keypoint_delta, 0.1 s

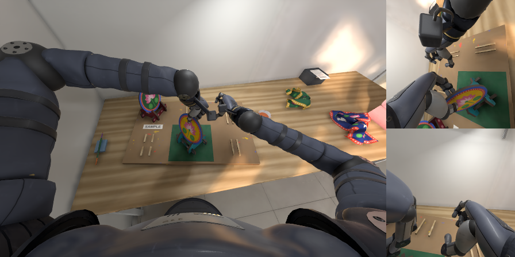R 100 448 436, -49 78 39, 19 -34 92, 27, tips 16 18 107, 17 76 108, 6 44 74, -10 40 66, -22 39 60. L 0 419 345, -32 95 1, -70 -23 -67, 22, tips 14 -28 124, 22 -66 126, 6 -64 125, -10 -41 58, -22 -41 53. Camera 616, 0 82 58, 100 0 0

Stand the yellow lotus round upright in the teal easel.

R500500500501498504499501495m499500501r500500500l500500500 L500500500497499497503501503t501501500i501500499m500498500r500501505l500501503
